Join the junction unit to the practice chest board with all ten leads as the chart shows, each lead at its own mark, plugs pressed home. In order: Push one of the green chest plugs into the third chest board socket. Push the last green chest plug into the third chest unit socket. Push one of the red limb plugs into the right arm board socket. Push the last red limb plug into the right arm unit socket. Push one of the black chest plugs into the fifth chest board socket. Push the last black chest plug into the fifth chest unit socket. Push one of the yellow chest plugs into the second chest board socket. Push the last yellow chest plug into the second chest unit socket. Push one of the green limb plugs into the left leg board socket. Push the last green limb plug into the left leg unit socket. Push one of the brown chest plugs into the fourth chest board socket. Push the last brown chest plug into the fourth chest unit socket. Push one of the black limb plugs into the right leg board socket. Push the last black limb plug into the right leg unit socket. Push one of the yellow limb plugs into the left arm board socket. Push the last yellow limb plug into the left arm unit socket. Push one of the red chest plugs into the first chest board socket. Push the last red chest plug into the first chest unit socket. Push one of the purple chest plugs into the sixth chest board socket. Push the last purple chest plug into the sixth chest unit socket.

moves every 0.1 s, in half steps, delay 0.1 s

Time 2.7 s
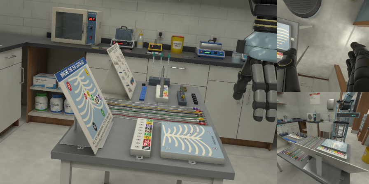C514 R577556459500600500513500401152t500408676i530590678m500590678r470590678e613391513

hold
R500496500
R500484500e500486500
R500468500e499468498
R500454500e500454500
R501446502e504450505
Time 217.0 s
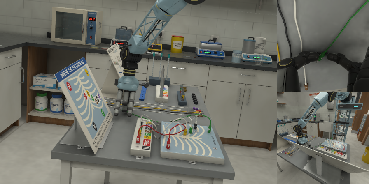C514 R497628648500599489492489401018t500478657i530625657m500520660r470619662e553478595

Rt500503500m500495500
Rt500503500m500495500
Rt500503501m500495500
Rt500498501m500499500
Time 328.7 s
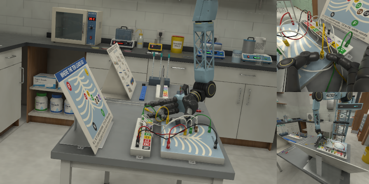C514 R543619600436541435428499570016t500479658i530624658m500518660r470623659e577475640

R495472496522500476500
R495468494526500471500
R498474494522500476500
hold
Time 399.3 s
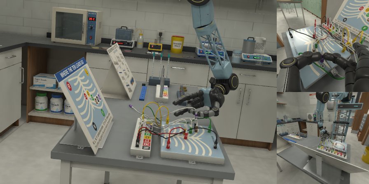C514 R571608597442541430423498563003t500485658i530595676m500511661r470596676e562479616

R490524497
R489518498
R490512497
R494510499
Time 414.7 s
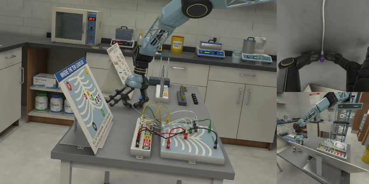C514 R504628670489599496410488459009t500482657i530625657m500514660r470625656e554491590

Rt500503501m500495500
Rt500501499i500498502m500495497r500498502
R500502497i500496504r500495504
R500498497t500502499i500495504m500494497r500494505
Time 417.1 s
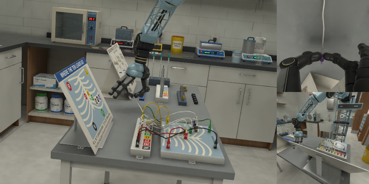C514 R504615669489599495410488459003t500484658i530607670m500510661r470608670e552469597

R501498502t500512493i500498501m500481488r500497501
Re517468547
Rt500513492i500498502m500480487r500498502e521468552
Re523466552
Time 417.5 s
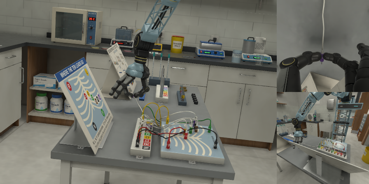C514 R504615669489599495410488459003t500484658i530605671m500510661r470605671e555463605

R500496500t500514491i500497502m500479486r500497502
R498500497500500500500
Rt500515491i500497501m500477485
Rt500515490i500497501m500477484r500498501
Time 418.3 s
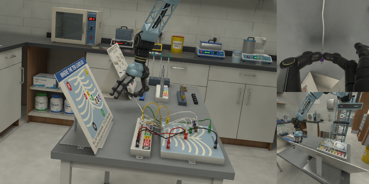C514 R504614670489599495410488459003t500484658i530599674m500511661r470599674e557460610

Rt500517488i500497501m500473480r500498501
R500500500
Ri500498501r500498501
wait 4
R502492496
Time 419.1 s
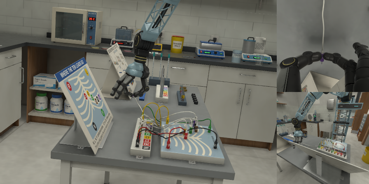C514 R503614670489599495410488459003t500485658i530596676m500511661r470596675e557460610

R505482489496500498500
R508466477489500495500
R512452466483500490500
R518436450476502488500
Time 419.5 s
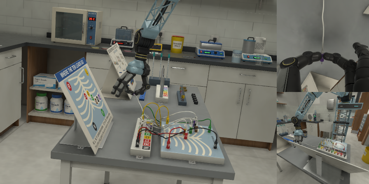C514 R505610667491599491409488460003t500485658i530596676m500511661r470596676e557457609

R524432431468504484500e502456496
R530448406460504479500e502476503
R536472387452504475500e505502511
R540492375450504475500
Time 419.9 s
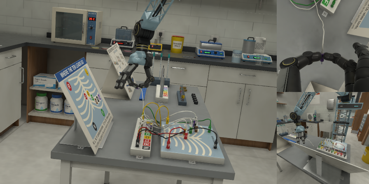C514 R510598651501595469407490464003t500485658i530596676m500511661r470596676e557449608

R537500371449506478500
R527502367447506479500
R515504365446506480500e505562516
R507506364446506480500
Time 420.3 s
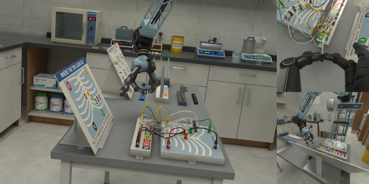C514 R516597624512579440405493471003t500485658i530596676m500511661r470596676e557453609

R505506368447508482500
R501510373452508485500e507574510
R498516385459508488500e509572509
R496526409470506492500
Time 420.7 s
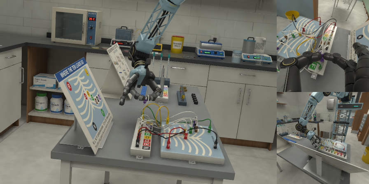C514 R517599598516554417403495478003t500485658i530596676m500511661r470596676e557466610

R498534432478504494500
R497530455486502498500
R500522473492502499500
R499510488t500518488i500499501m500471479r500499501
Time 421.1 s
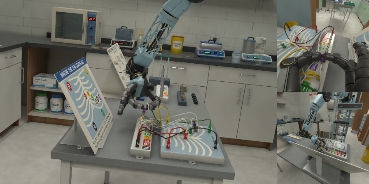C514 R516604585517542411402496480003t500485658i530596676m500511661r470596676e558479609

hold
hold
hold
R494504505503496510500
R486510508508494521500
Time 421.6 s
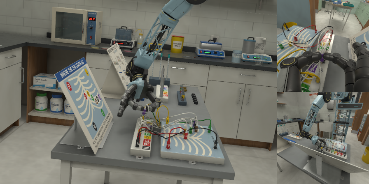C514 R516605584516541410402496481003t500484658i530595676m500510661r470595676e559481609

R484520509510492527500
R490528507508492529500
R498534504508494529500
R503536500507498527500
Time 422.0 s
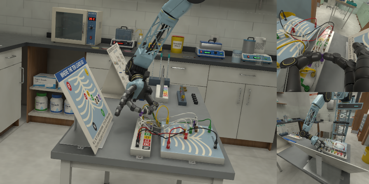C514 R514609586513548413405481475002t500484658i530595677m500510661r470595676e558480609

R504530499505500516500
R503522500
R502512499
R504508499
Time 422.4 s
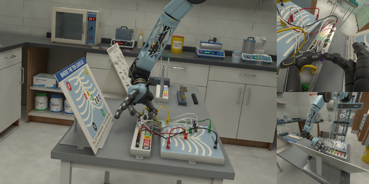C514 R514615586508552415408470473002t500485658i530595677m500510661r470595676e559481610

R510502497
R515502497
R514500495500500497500
R512500496501500494500
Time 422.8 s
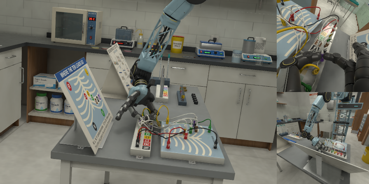C514 R516616586508552415408470473002t500485658i530595677m500510661r470595676e559480610

R508502494500500490500
R505504496499498488500
R499504498496500481500
R492504503492502476500e510552503
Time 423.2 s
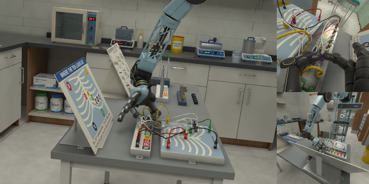C514 R517616585511551415407476473002t500485658i530595677m500510661r470595676e558481608

R491504504490504473500e515564507
R492504506490506473500e518566511
R493504510493504480500e518550507
R495506511
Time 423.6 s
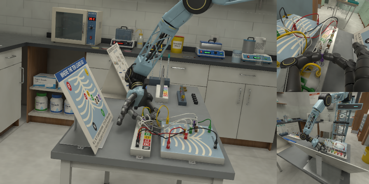C514 R516616585517544412403491476002t500485658i530595677m500510661r470595676e560491609

R496506515
R496506518
R495506521
R494506519
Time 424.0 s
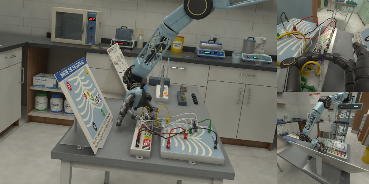C514 R515616586519542411403494477002t500485658i530595677m500510662r470595676e562495609

R496504518
R496504518501500502500
hold
hold
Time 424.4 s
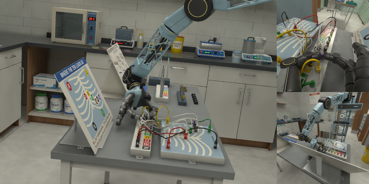C514 R515616589519542411403494477002t500484659i530595677m500510662r470595676e563497610

hold
R499504508
hold
hold
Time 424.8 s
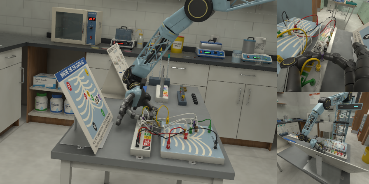C514 R515616589518542411403494477002t500484659i530595677m500510662r470595676e563497610

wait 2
Rt500519487m500471478
hold
R498500501
R499500496
R499502496
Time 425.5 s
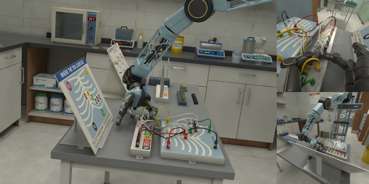C514 R515616589518542411403494477002t500485659i530595677m500510662r470595676e563497610

R499504498
R498506501
R498508504
R498508504
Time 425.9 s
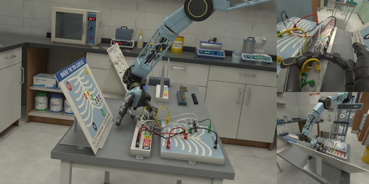C514 R515616589518542411403494477002t500485659i530595677m500510662r470595676e563497610

R496506505
hold
hold
R498506504
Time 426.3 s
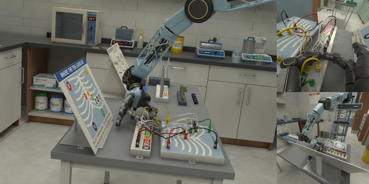C514 R515617589519542411403494477002t500485659i530595677m500510662r470595676e563498610

hold
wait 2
R498504501
hold
R497506500
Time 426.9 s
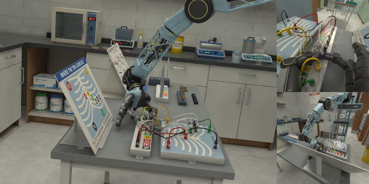C514 R515617589518542411403494477002t500485659i530595677m500510662r470595676e563498610

hold
hold
hold
Rt500514491i500508496m500479485r500508496
Rt500503496i500517491m500495493r500517491
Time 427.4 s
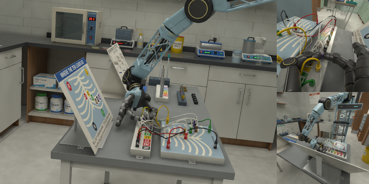C514 R515617589518542411403494477002t500484659i530595677m500510662r470595676e563498610

Rt500496499i500528482m500507498r500527482
Rt500495500m500509499
Rt500495500i500512491m500509500
Rt500495500i500505495m500505501r500506495
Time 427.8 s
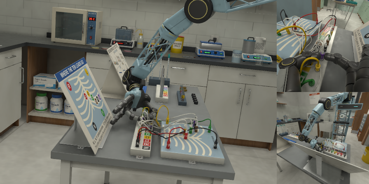C514 R514618589518542411403494477009t500482658i530620661m500515659r470619662e563498610

Ri500502498m500501500
Ri500503497
Ri500505496
hold
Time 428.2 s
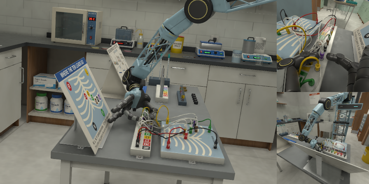C514 R514618589518542411403494477018t500478657i530621660m500519660r470625657e563498610

Ri500502498
R500498500502500499500t500500501
R499490498512502499500
R500482497526504498500t500501500e458402463
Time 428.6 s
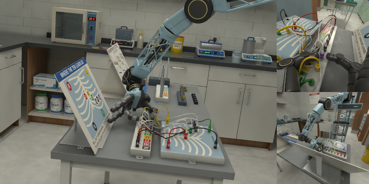C514 R514618589518543411403494477018t500477658i530625657m500519660r470625657e563498610

R501474494534506500500t500501500
R502474493536506498500
R502480499526502498500t500501500
Rt500501500
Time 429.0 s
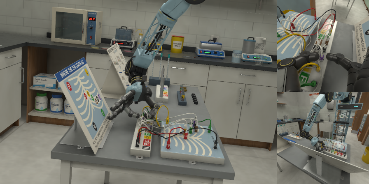C514 R515614588515559421402499481017t500478658i530624657m500519660r470625657e555477602

R501500502
R500500500500500500500
hold
hold
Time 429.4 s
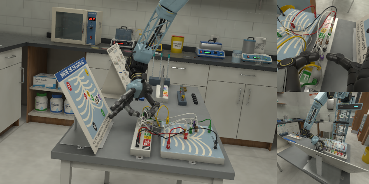C514 R515613589515563424402501481017t500479658i530624657m500519660r470625657e553473599

R499490498t500497500m500503500
R500478500t500493500m500507500
R498456507t500491500m500509500
R501442514500502500500
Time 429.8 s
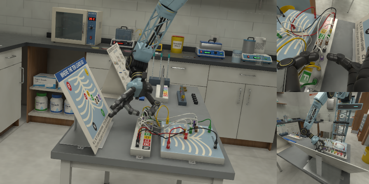C514 R514611589515563424402501481022t500477658i530624657m500522660r470625657e553471599

R510424517506510501500
R523418515511522502500e487390445
R535430504516532505500e488384429
R541460492521540505500t500499500e496396441
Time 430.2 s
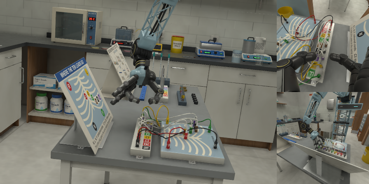C514 R516597592508566426401500489035t500470658i530624657m500528660r470625657e552454596

R548480487522544503500
R549482489523544501500
R548484485524546500500
R547486480525548497500
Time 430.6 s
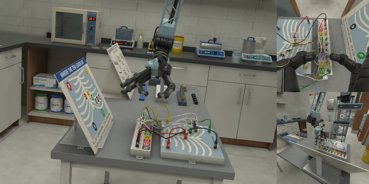C514 R524591591485576437402496518035t500469658i530624657m500528660r470625657e553434587

R549490482524548495500
R549490482524550495500
R546496479524552492500
R544500475522554489500e503468419
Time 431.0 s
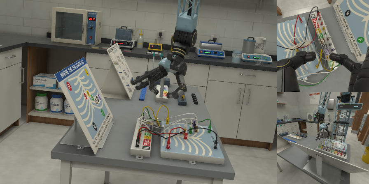C514 R534589588469586459414493550036t500469658i530624657m500528660r470625657e555420579

R540502473521556487500e501480403
R540504473521558487500e501486386
R542508469521564485500e504492373
R544514465519572481500e508498365
